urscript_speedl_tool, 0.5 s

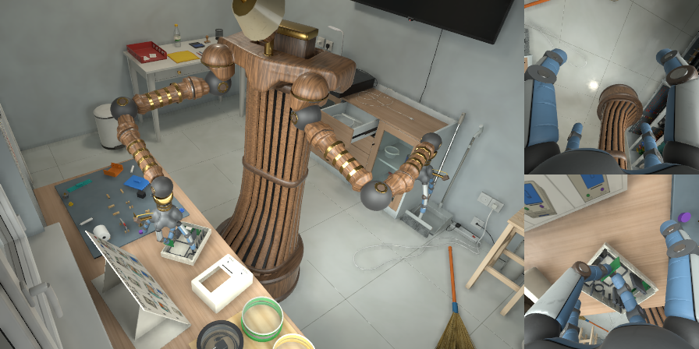R -326 1193 1052, -1 100 -2, 34 2 94, 6, tips 0 -13 178, 116 0 177, 0 13 179, -115 0 177. L 750 1069 1276, 0 100 0, 23 0 -97, 195, tips 0 110 179, 110 0 179, 0 -110 179, -110 0 179. Base. Camera 1279, 4 62 79, 100 -6 0

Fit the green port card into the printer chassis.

speedl(in_tool([-0.069, -0.036, 0.024, -0.01, 0.00, -0.10]), a=5) # right
rq_move(255) # right
set_thumb([0.000, 0.000, 0.000]) # right
set_index([0.000, 0.000, 0.000]) # right
set_middle([0.000, 0.000, 0.000]) # right
set_ring([0.000, 0.000, 0.000]) # right
speedl(in_tool([0.000, 0.000, 0.000, 0.00, 0.00, 0.00]), a=5) # left
rq_move(0) # left
set_thumb([0.000, 0.000, 0.000]) # left
set_index([0.000, 0.000, 0.000]) # left
set_middle([0.000, 0.000, 0.000]) # left
set_ring([0.000, 0.000, 0.000]) # left
set_base([0.000, 0.000, 0.000])
